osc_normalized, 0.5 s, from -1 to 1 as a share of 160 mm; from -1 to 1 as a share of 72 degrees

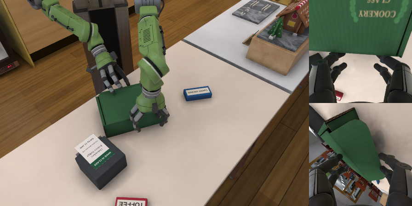R 425 0 896, 71 32 -63, -70 36 -61, 86, tips 19 -51 146, 18 51 146, -18 59 146, -18 -51 147. L 621 70 879, 1 -8 -100, -8 99 -8, 73, tips 18 45 146, 18 -44 147, -18 -44 147, -18 44 147. Base. Camera 1140 -45 1570, -65 17 -74, 26 96 -1

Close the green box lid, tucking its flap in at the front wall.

[0.052, 0.003, 0.149, 0.002, -0.001, -0.004, -0.33, 0.000, 0.000, 0.000, 0.000, -0.015, 0.002, 0.000, -0.008, 0.005, 0.000, 0.010, 0.000, 0.003, -0.001, -0.003, 0.000, 0.000, 0.000, -0.10, 0.000, 0.000, 0.000, 0.000, 0.008, 0.000, 0.000, 0.000, 0.000, 0.000, 0.000, 0.000, 0.000, 0.000, 0.000]
